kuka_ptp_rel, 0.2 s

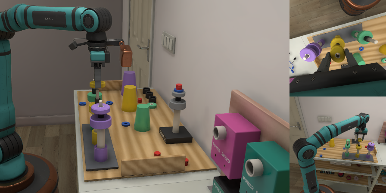R joints 12 0 87 0 93 -42, 643 -127 1083, 0 0 -100, -50 86 0, 44. Base. Camera 1163 -1150 1436, -29 90 -33, 95 32 4

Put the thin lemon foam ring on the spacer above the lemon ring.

PTP_REL {A1 -0.09, A2 -0.07, A3 0.55, A4 0.00, A5 -0.47, A6 0.09}
GRIP(43.0)
